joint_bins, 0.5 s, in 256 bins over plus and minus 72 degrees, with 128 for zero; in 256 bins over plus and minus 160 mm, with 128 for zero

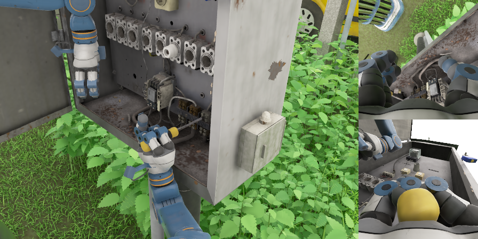R joints 34 98 50 82 65 95 -154, 495 -6 151, 4 33 94, -4 -94 34, 0, tips 0 -20 119, 16 -16 73, -16 -15 79. L joints 35 33 56 90 -46 82 -102, 489 225 182, 0 0 -100, 66 75 0, 66, tips 0 45 116, 16 -44 117, -15 -43 117. Torso joints 150. Camera 85 -517 543, 61 61 -50, 71 -70 1

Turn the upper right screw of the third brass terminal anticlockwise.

128 128 128 127 128 128 129 27 128 128 128 128 128 128 128 128 128 128 128 128 128 128 128 128 148 128 128 128 128 128 128 128 128 128 128
